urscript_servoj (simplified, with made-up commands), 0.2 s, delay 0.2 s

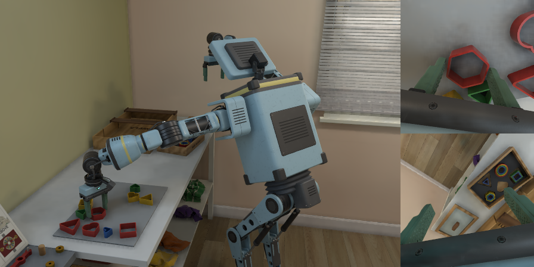R joints 145 3 -71 73 -67 116 -100, 431 20 411, 0 0 -100, 0 100 0, 110. L joints 95 102 -102 41 119 -73 -54, 115 868 35, -1 0 -100, -22 98 1, 65. Torso joints 399. Base. Camera -1164 1330 841, 75 -57 -35, -60 -80 1
right: servoj([2.5373, 0.0570, -1.2463, 1.2721, -1.1640, 2.0161, -1.7519])
right: rq_move(0)
left: servoj([1.6600, 1.7853, -1.7798, 0.7090, 2.0786, -1.2662, -0.9415])
left: rq_move(104)
set_torso([0.399])
set_base([0.000, 0.000, 0.0000])

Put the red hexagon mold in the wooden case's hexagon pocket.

left: servoj([1.6592, 1.7861, -1.7769, 0.7100, 2.0767, -1.2674, -0.9408])
left: rq_move(134)
